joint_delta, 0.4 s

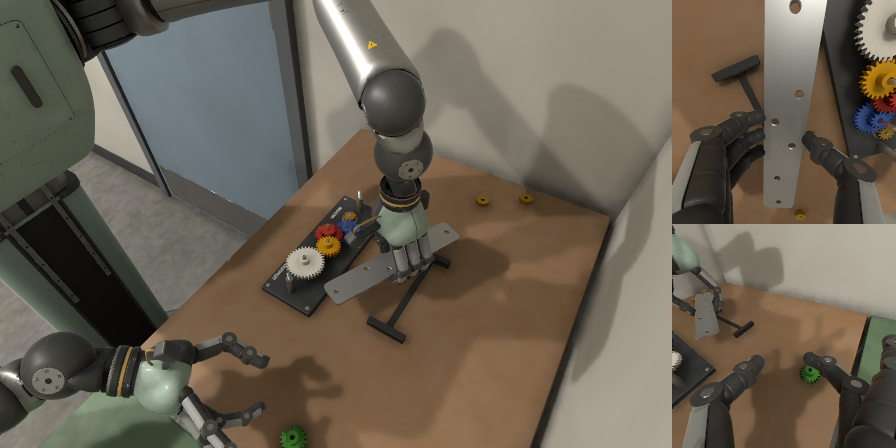R joints 6 32 -33 126 -16 -41 129, 547 -26 957, 75 54 -39, 58 -81 0, 44, tips 0 -32 145, 23 102 129, 0 30 147, -23 102 129. L joints 103 37 -118 84 -72 12 110, 597 276 927, 0 1 -100, -90 44 0, 40, tips 0 29 144, 23 -28 146, 0 -28 146, -23 -28 146. Torso joints 747. Base. Camera 783 -139 1527, -39 53 -75, 83 55 -5

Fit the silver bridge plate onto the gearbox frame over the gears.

R499500500500501500499501t500500500m500500500r500500500 L545530466584515503236486t500474490i500515496m500516496r500516496 B500500500
